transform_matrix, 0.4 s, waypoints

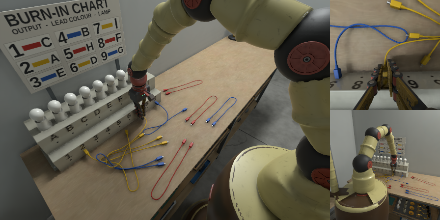R 636 -234 44, 1 -1 -100, 28 96 0, 12. Base. Camera 279 290 688, 28 -66 -70, -91 -41 2
matrix: -0.960 0.280 0.008 0.636 0.280 0.960 -0.005 -0.234 -0.009 -0.003 -1.000 0.044; gripper: 0.012
base: 0.000 0.000 0.000

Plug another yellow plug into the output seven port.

matrix: -0.960 0.280 0.024 0.647 0.280 0.960 -0.011 -0.237 -0.027 -0.004 -1.000 0.045; gripper: 0.000
base: 0.001 -0.001 0.000
